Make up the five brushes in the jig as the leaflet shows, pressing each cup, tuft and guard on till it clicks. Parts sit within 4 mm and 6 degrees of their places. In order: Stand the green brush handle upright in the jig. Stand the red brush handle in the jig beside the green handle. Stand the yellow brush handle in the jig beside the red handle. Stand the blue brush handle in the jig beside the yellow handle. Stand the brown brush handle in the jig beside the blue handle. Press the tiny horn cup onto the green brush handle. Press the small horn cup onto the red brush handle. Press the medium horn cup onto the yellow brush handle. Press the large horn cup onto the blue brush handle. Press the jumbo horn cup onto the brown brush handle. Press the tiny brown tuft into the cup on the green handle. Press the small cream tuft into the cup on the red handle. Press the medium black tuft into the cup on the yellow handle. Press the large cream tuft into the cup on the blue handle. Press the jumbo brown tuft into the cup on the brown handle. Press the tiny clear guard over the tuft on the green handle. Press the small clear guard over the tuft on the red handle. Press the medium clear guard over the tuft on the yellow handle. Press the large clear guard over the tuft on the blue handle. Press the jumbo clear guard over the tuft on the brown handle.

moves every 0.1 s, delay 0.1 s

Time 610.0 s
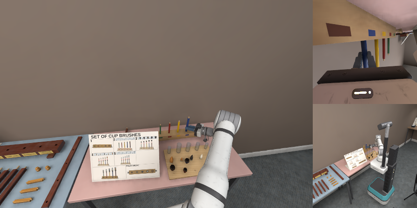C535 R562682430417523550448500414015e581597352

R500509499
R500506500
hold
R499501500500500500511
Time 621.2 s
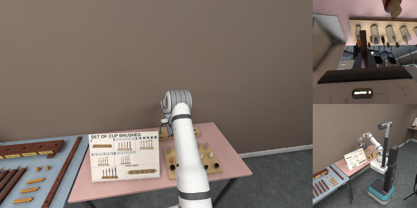C535 R531666391510571430599500515016e530572356

R529494497488536501500
R526495500489536503500
R525496502489537504500
R524496504490537505500
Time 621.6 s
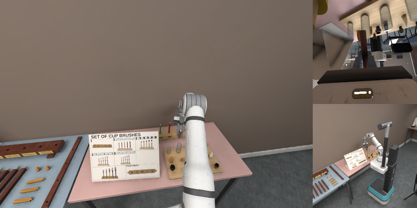C535 R541664390476560424595500470016e544578358

R523497506491536506500
R521498509492536507500
R520499512492537508500
R519500514494537510500
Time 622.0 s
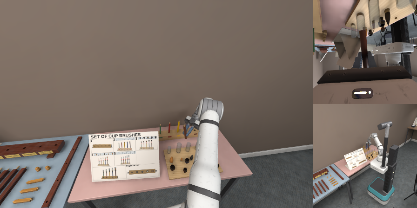C535 R552662393431546444563500423016e566584354

R519501515495537510500
R521502518497537510500
R525504522498537510500
R532508527500537511500
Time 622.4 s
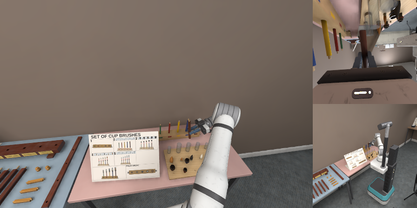C535 R560663400406531484516500401016e580585348

R539511531501536511500
R540513528501531509500
R536512523502524506500
R527513515502514503500
